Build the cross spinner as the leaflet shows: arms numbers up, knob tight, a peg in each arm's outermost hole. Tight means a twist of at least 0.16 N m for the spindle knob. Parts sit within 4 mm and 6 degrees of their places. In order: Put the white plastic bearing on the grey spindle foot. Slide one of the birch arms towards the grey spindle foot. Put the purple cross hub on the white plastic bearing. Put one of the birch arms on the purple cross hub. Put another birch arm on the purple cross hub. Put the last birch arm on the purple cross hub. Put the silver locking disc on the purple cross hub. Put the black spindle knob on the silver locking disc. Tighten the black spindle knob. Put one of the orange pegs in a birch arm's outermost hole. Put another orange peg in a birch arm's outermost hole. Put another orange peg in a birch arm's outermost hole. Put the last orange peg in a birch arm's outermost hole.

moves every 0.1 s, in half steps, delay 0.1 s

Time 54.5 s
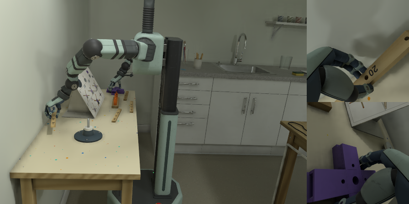C518 R435651768501600500423501436071t513498604i520581605m505582605r491534556e511578778 L375641592500600500594500535016t513477604i521448606m506447605r492464547e433546562

Rt500511500i500489500m500489500
Rt500502500i500495500m500501500
Rt500508500i500499500m500498500
Rt501521498i500494500m500492499r500500498
Rt502532495i499487500m499485498
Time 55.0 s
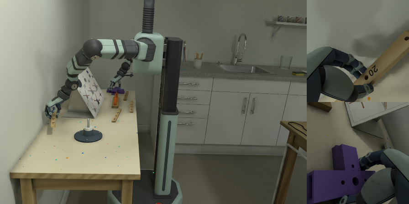C518 R435651768501600500423501436056t513505604i519573605m506575605r491534556e511578778 L375641592500600500594500535016t513477604i521448606m506447605r492464547e433546562

Rt502532494i499485499m499484497r500500497
R500496498t502532493i500482498m499482496
R502488498r500500498
R502478500r500500498
R502464498t502533492i500484498r500500498
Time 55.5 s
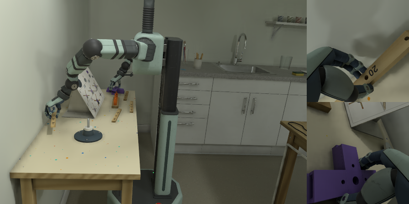C518 R435650768501600500423501436052t513508605i519572605m507573605r491534552e511578778 L375641592500600500594500535016t513477604i521448606m506447605r492464547e433546562

R502450498
R496444498m498483497r500500498
R486440496
R468432496e476488515
R456424497r500501498
